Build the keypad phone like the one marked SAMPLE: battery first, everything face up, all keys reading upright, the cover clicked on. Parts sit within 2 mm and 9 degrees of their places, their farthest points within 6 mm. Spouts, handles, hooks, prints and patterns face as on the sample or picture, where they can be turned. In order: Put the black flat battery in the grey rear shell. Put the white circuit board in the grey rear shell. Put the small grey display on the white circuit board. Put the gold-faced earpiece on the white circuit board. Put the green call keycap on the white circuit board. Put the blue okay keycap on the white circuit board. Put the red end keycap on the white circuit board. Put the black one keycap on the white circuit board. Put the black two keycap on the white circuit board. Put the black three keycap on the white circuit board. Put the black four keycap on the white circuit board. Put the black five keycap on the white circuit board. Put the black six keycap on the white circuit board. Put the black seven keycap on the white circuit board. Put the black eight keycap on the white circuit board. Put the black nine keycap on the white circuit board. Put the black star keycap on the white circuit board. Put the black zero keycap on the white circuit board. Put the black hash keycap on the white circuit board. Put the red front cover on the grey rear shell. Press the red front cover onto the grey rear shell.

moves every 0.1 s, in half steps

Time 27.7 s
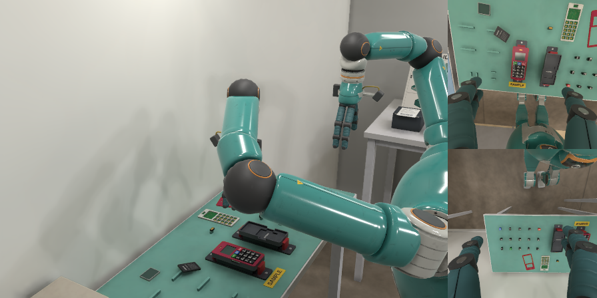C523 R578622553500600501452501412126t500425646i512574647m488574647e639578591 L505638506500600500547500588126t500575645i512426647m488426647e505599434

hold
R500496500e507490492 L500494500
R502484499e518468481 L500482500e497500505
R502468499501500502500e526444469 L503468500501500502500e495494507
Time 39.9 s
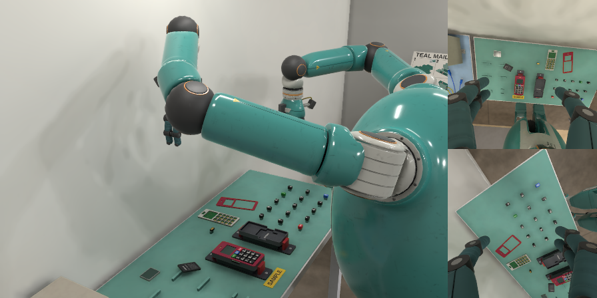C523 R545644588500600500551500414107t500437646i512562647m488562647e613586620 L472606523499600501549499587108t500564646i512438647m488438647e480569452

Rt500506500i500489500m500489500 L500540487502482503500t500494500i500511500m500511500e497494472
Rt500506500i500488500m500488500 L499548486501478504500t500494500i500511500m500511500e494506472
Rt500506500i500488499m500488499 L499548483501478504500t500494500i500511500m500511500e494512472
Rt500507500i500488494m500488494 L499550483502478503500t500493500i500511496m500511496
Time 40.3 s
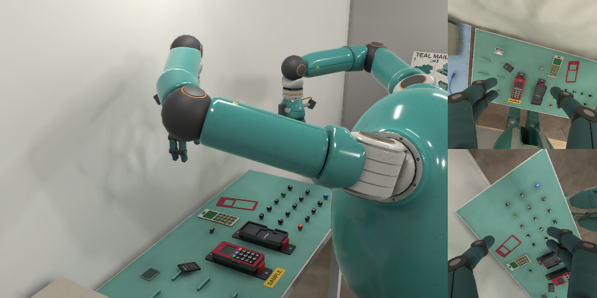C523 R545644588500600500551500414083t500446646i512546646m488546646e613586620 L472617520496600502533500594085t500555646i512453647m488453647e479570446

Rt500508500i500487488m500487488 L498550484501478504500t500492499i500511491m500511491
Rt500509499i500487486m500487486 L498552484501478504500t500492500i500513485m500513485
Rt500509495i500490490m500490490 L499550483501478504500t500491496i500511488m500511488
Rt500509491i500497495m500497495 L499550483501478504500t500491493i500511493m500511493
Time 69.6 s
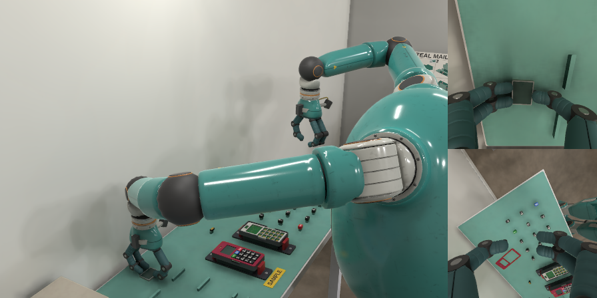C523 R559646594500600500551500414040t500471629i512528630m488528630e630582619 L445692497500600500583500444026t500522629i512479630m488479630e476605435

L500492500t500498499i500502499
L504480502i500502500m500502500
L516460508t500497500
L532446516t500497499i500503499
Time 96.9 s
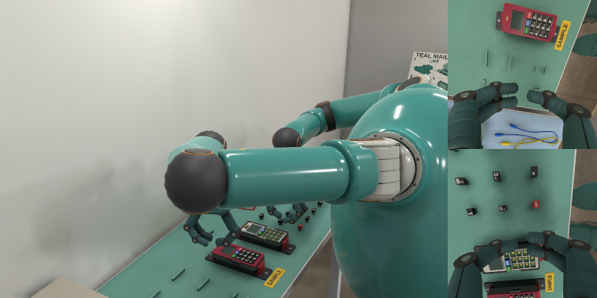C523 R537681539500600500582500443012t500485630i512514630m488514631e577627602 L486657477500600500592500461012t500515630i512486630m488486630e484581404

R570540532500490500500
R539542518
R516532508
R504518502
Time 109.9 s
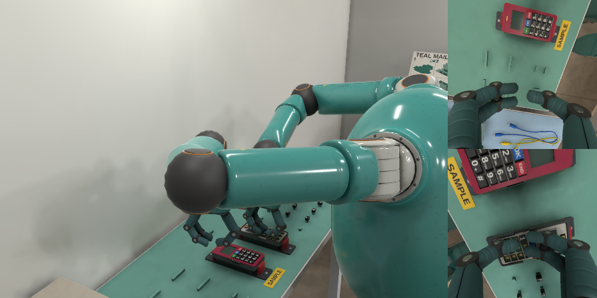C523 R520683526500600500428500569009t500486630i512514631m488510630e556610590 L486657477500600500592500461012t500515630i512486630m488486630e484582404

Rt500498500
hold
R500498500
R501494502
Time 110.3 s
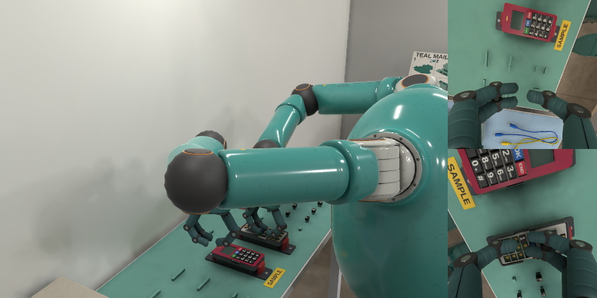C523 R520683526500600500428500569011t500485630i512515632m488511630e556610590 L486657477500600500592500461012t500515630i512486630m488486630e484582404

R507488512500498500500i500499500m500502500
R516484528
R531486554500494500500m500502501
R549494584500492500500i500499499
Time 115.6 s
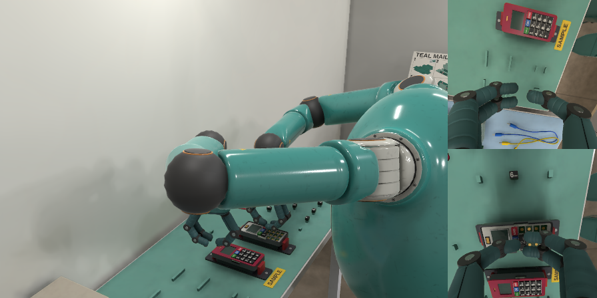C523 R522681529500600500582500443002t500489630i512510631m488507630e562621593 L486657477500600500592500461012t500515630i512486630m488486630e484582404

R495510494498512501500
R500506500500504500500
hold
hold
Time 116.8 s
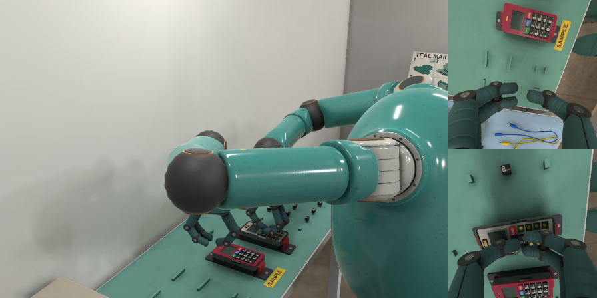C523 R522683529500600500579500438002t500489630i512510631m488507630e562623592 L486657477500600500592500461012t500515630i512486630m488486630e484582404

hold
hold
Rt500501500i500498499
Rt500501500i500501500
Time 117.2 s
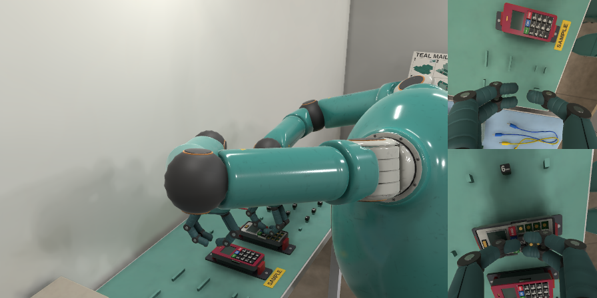C523 R522683529500600500579500438003t500489630i512510631m488507630e562623592 L486657477500600500592500461012t500515630i512486630m488486630e484582404

Rt500499500i500502500m500502500
Rt500497500i500503500m500503500
Rt500496500i500504500m500506500
hold
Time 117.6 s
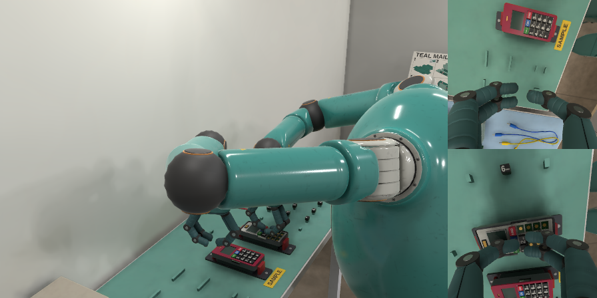C523 R522683529500600500579500438008t500486630i512513631m488510630e562623592 L486657477500600500592500461012t500515630i512486630m488486630e484582404

Rt500498499i500501499
hold
R500498500
R501494502
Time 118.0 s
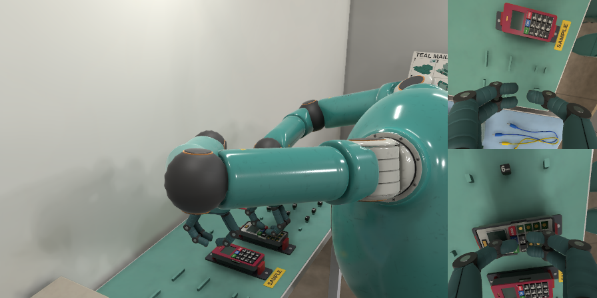C523 R522683529500600500579500438012t500485629i512514630m488513630e562623592 L486657477500600500592500461012t500515630i512486630m488486630e484582404

R507488512
R516486531500498500500
R532488559500494500500
R549494588500492500500
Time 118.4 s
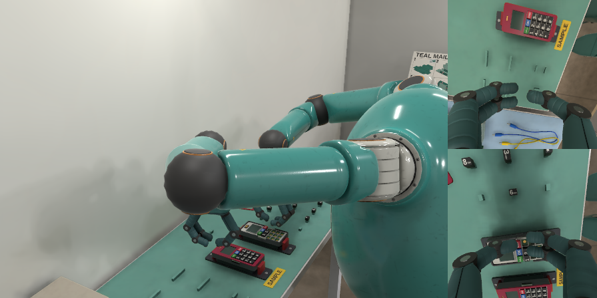C523 R527680538500600500580501440012t500485629i512514630m488513630e567620598 L486657477500600500592500461012t500515630i512486630m488486630e484582404

R559504604500490500500
R562514608500490500500
R553524593499490498500
R539536568
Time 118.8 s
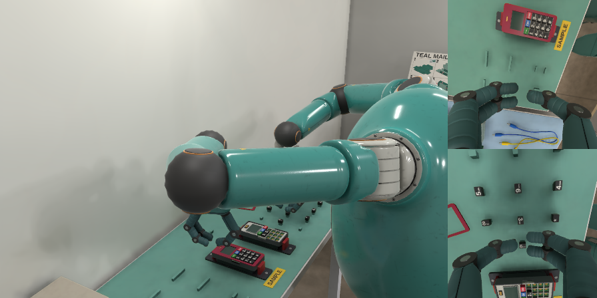C523 R539684559500600499584500446012t500485629i512514630m488513630e589617612 L486657477500600500592500461012t500515630i512486630m488486630e484582404

R522538539502496499500
R509530518
R501516504
R500508500e500496500
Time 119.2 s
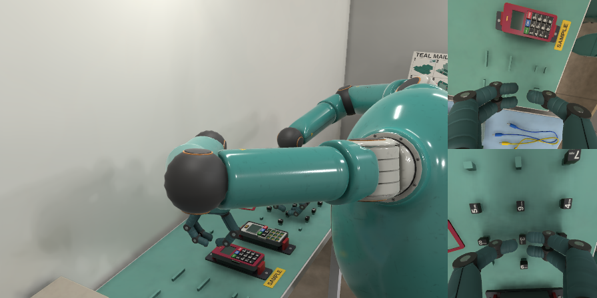C523 R541690563500600500585500447012t500485629i512514630m488513630e594618614 L486657477500600500592500461012t500515630i512486630m488486630e484582404

hold
hold
hold
hold
hold
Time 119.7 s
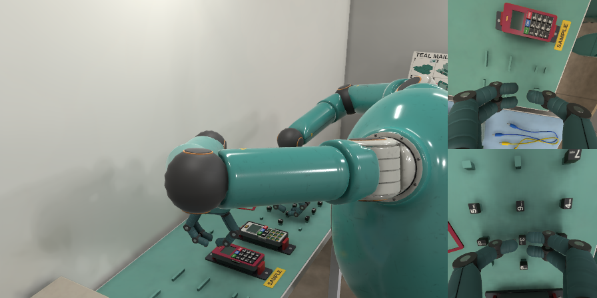C523 R541690563500600500585500447012t500485629i512514630m488513630e594618614 L486657477500600500592500461012t500515630i512486630m488486630e484581405

Rt500506500i500495500m500495500
hold
Rt500505500i500495500m500495500
Rt500501500i500498500m500495500
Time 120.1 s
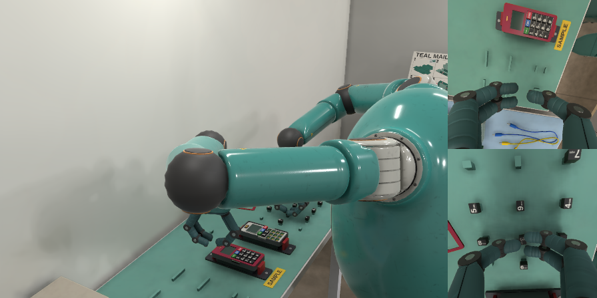C523 R541690563500600500585500447003t500489630i512511631m488508630e594618614 L486657477500600500592500461012t500515630i512486630m488486630e484581405

Rt500499499i500500499m500495500
Rt500501499i500498499m500500499
R500496500
R500488500t500502499i500497499m500501499
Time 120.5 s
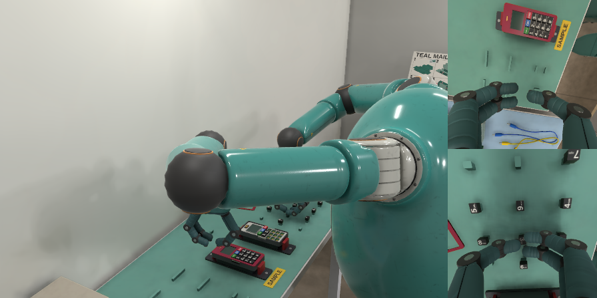C523 R541689563500600500585500447002t500489629i512510631m488507630e594617614 L486657477500600500592500461012t500515630i512486630m488486630e484581405

R499474498500492500500
R497460492500478500500
R492460486500458500500
R486476478500432500500
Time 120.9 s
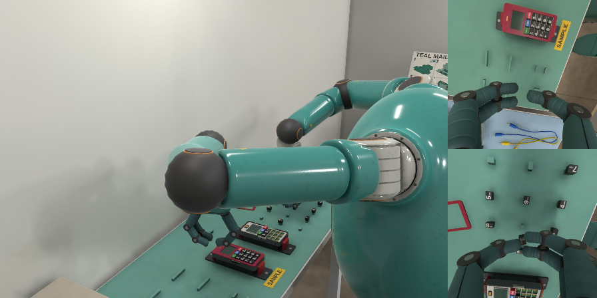C523 R540682561500600500593500462002t500489629i512510631m488507629e592613614 L486657477500600500592500461012t500515630i512486630m488486630e484581404

R484488469500412500500
R482496466501404502500
R481500465501400502500e458488484
R481500465500396500500e457486483
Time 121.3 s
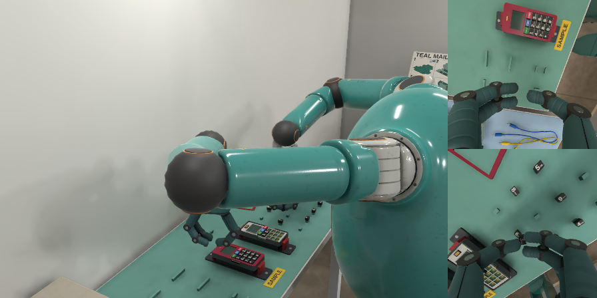C523 R536681554500600501595500532002t500489629i512510631m488507629e583611611 L486657477500600500592500461012t500515630i512486630m488486630e484581405

R481500465498396501500e458488482
R481500465498396501500
R479500466501398502500
R479498466501396502500
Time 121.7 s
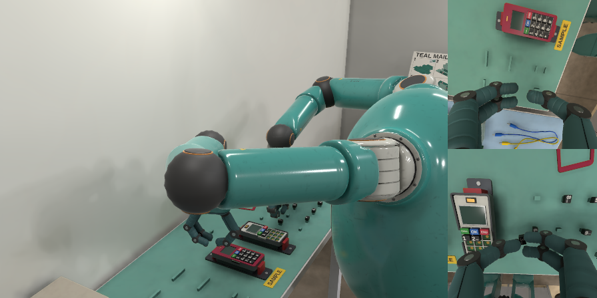C523 R531681545500600500536500593002t500489629i512510631m488507629e574609607 L486657477500600500592500461012t500515630i512486630m488486630e484582404

R481500465500394500500
R482500466500398500500
R481500465498398501500
R481500465500398503500
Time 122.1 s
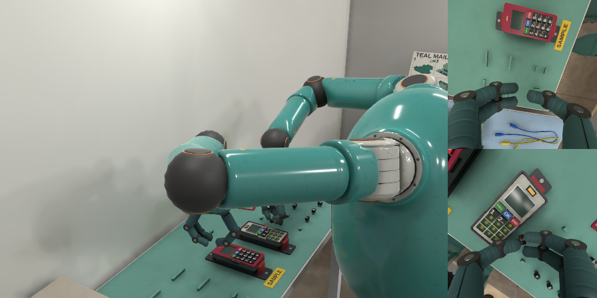C523 R527681538500600500460500592002t500489629i512510631m488507629e566607601 L486657477500600500592500461012t500515630i512486630m488486630e484581405

R484502469501408502500e468484474
R486504475500428500500
R489506483500450500500
R495506494500474500500
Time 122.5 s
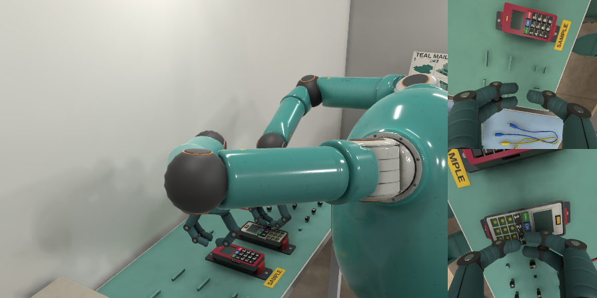C523 R524682533500600501423500563002t500489629i512510631m488507629e560605596 L486657477500600500592500461012t500515630i512486630m488486630e484581405

R499504498500488500500
hold
R500502500
hold
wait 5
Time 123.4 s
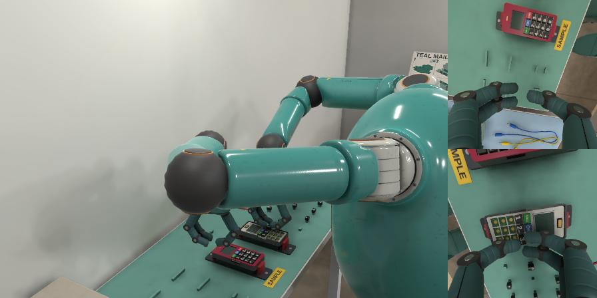C523 R524682533500600500421500561002t500489629i512510631m488507629e560605596 L486657477500600500592500461012t500515630i512486630m488486630e484581404

R500502500
R501504502
R501506502
R500504500
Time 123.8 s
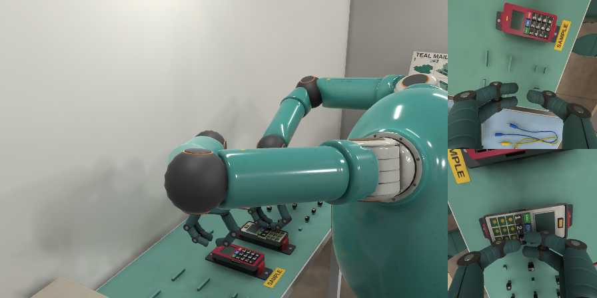C523 R524683533500600500421500561002t500489629i512510631m488507629e560606596 L486657477500600500592500461012t500515630i512486630m488486630e484581404

hold
R500502500
hold
hold
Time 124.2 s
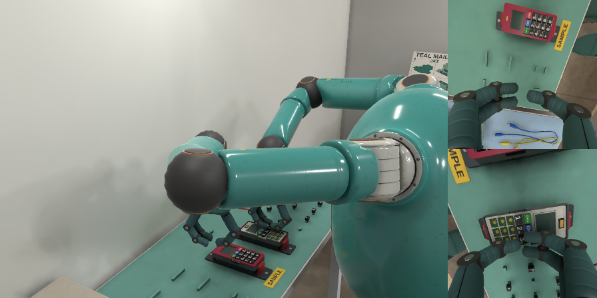C523 R524684533500600500421500561002t500489629i512510631m488507629e560606596 L486657477500600500592500461012t500515630i512486630m488486630e484581404

hold
Rt500501500i500498499
Rt500499500i500499500
Rt500498500i500502500m500502500
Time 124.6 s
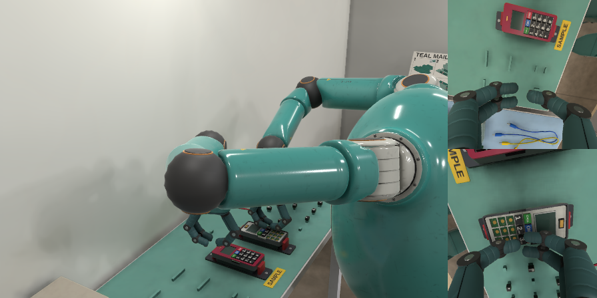C523 R524684533500600500421500561003t500488630i512510631m488507629e560606596 L486657477500600500592500461012t500515630i512486630m488486630e484581404

Rt500497500i500503500m500503500
Rt500497500i500505500m500504500
hold
Ri500502500
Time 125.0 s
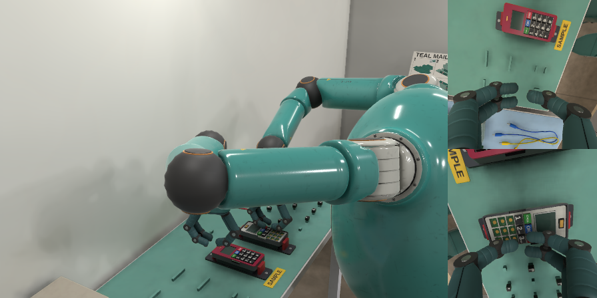C523 R524684533500600500421500561010t500485630i512514631m488511629e560606596 L486657477500600500592500461012t500515630i512486630m488486630e484581404

hold
R500498500
R503492500
R512488509m500502501
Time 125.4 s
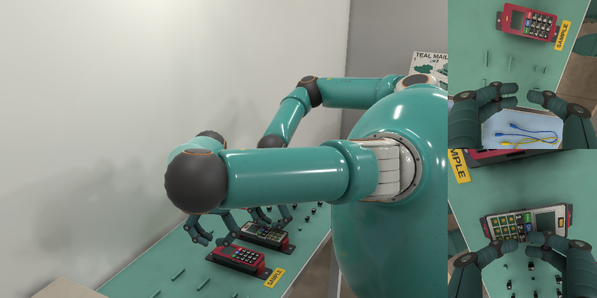C523 R525682533500600500421500561010t500485629i512515631m488511629e560605596 L486657477500600500592500461012t500515630i512486630m488486630e484582404

R525486523500498500500
R548488544500496500500m500502501
R572494565500494500500
R589500581500494500500i500499499m500501500
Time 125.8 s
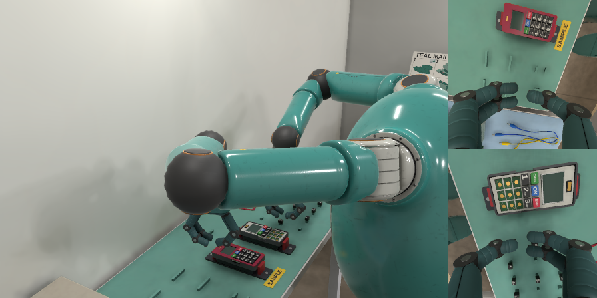C523 R537680545500600500419500558011t500485629i512515631m488513630e570602605 L486657477500600500592500461012t500515630i512486630m488486630e484581404

R598500589500492500500m500501500
R598508586499492498500
R588518579499494498500
R568530563500494500500e593486527
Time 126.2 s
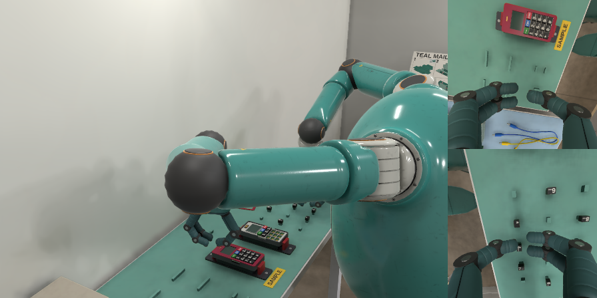C523 R557683563500600500416500554012t500485629i512514630m488514630e597598618 L486657477500600500592500461012t500515630i512486630m488486630e484582404

R544538542
R524534522
R509524508
R501512502
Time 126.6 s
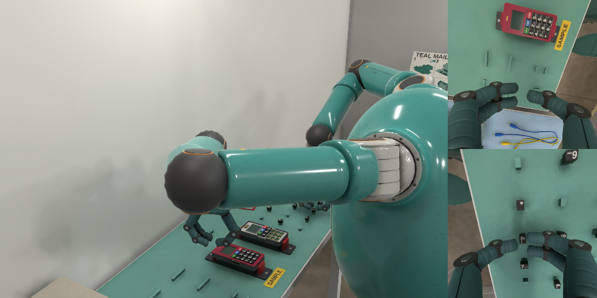C523 R562689567500600500415500553012t500485629i512514630m488514630e605599620 L486657477500600500592500461012t500515630i512486630m488486630e484582404

hold
hold
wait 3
Rt500505500i500495500m500495500
hold
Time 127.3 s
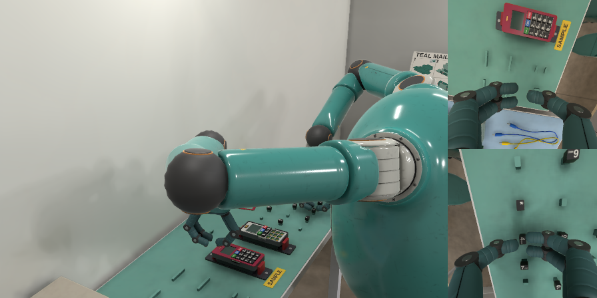C523 R562690567500600500415500553007t500487630i512512630m488512631e605600620 L486657477500600500592500461012t500515630i512486630m488486630e484582404

Rt500505500m500495500
Rt500504500i500495500m500495500
Rt500499500i500500499m500495500
Rt500500499i500498499m500500499
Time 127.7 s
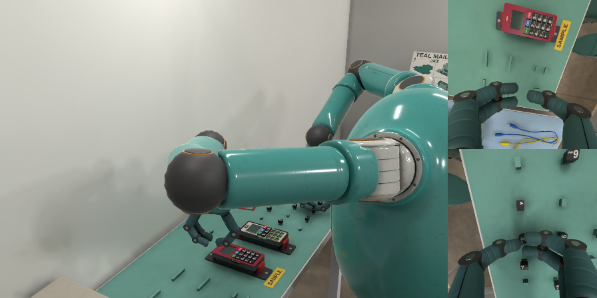C523 R562690567500600500415500553002t500489630i512510631m488506631e605600620 L486657477500600500592500461012t500515630i512486630m488486630e484582404

Rt500501498i500498498m500501499
Rt500503498m500501499
R500496500
R500488500t500502499i500497499
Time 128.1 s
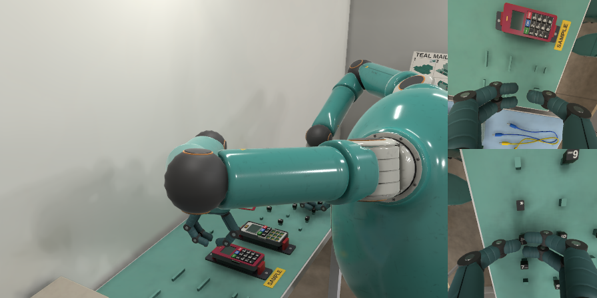C523 R562689567500600500415500553002t500489629i512511631m488507629e605599620 L486657477500600500592500461012t500515630i512486630m488486630e484582404

R492470493
R483452481
R463448461500502500500
R442462436500504500500
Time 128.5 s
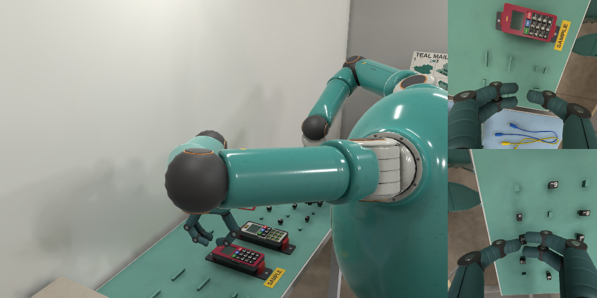C523 R556680561499600500416500554002t500489629i512511631m488507629e600596619 L486657477500600500592500461012t500515630i512486630m488486630e484581405

R423478418500506497500e378514459
R413492405500508497500e368520442
R409498401500508500500e374522430
R409502401501506502500
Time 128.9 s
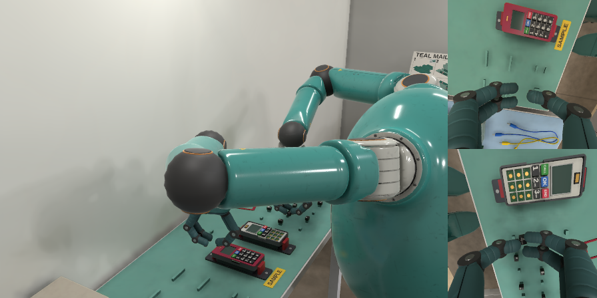C523 R539678543501600500419500558002t500489629i512511631m488507629e573600607 L486657477500600500592500461012t500515630i512486630m488486630e484581405

R417506410498506501500
R431512427498504501500
R452518446
R475520471500502503500
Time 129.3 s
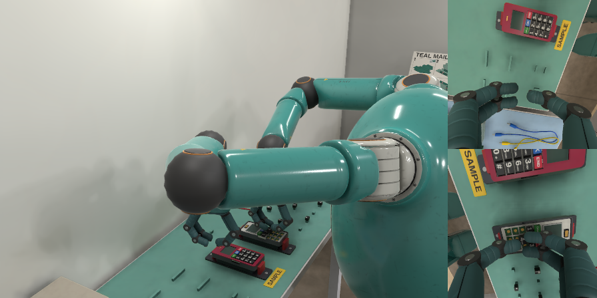C523 R524681525501600500420500561002t500489629i512511631m488507629e556605592 L486657477500600500592500461012t500515630i512486630m488486630e484581405

R490516490
R496510498
R500504500500500500500
hold
hold
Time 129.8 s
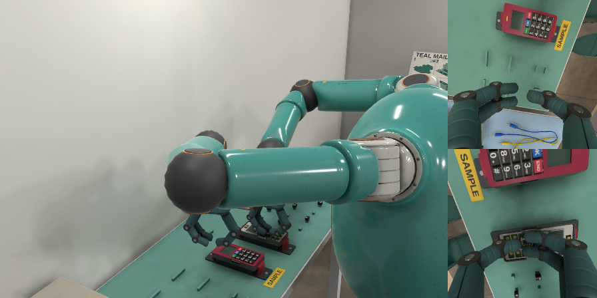C523 R523683525500600500421500561002t500489629i512511631m488507629e555607590 L486657477500600500592500461012t500515630i512486630m488486630e484581405

hold
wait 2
R500500500500504500500
R500500500500506500500
R500502500500508500500
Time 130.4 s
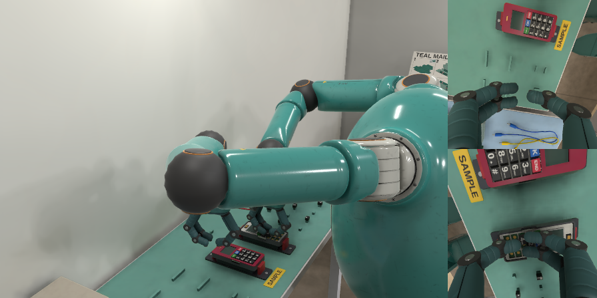C523 R523683525500600500423500564002t500489629i512511631m488507629e555607590 L486657477500600500592500461012t500515630i512486630m488486630e484581404

R499504498501510502500
R500504497
R502504499
hold
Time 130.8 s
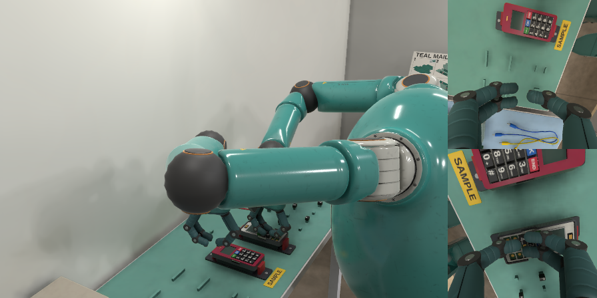C523 R523683525499600501425499567002t500489629i512511631m488507629e555607590 L486657477500600500592500461012t500515630i512486630m488486630e484581404

hold
hold
hold
hold
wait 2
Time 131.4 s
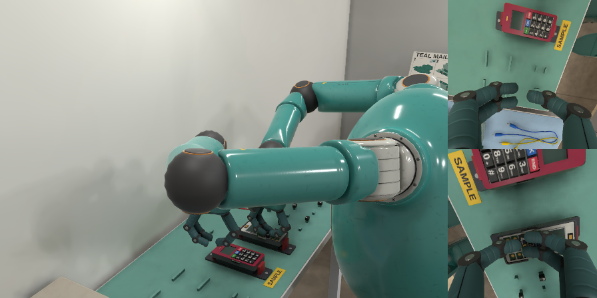C523 R523684525499600501425499566002t500489629i512511631m488507629e555607590 L486657477500600500592500461012t500515630i512486630m488486630e484581405

hold
hold
Rt500501500
Ri500499499
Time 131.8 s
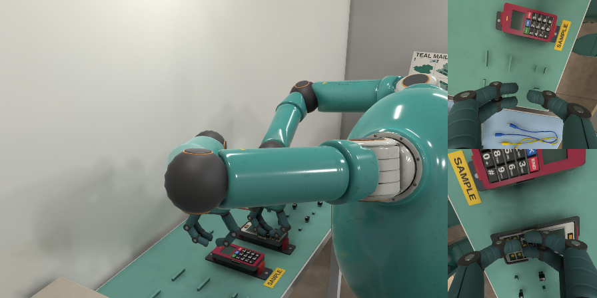C523 R523684525499600501425499566002t500489630i512511631m488507629e555607590 L486657477500600500592500461012t500515630i512486630m488486630e484581405

Rt500499500i500501500m500501500
Rt500498499i500503500m500502500
Rt500496499i500504500m500504500
Rm500505500
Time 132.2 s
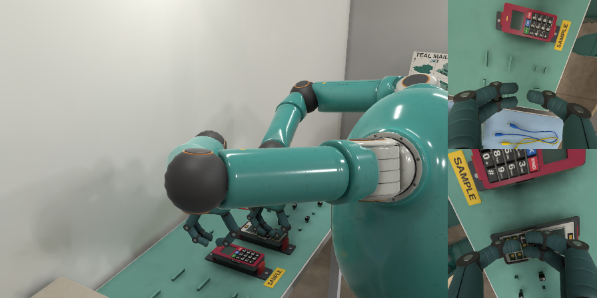C523 R523684525499600501425499566006t500487629i512513631m488509629e555607590 L486657477500600500592500461012t500515630i512486630m488486630e484581405

Rt500498500
Rm500503501
Rm500502501
R500496500
